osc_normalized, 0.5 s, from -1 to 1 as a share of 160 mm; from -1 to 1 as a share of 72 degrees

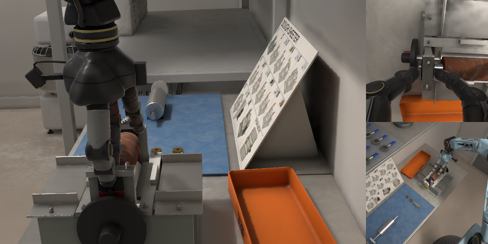R 688 -388 178, 0 0 -100, -8 100 0, 26, tips 0 -26 176, 30 124 157, 0 24 178, -30 123 158. Camera 892 -1083 503, -12 93 -35, 99 12 -4

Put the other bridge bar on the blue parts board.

[0.000, 0.000, 0.000, 0.000, 0.000, 0.000, 0.79, 0.000, 0.036, -0.001, 0.000, 0.000, 0.000, 0.000, -0.032, 0.000, 0.000, 0.000, 0.000]
